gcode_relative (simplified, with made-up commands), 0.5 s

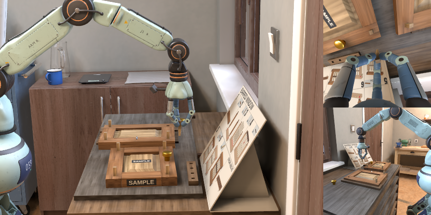R 590 14 142, 0 0 -100, 72 69 0, 9, tips 0 -12 146, 11 7 146, -11 6 146. Base. Camera 533 -1755 672, 0 97 -26, 100 0 -2

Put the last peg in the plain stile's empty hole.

G91 G1 X-17.8 Y130.7 Z-0.5 A0.0 B0.3 C0.5 S0.0
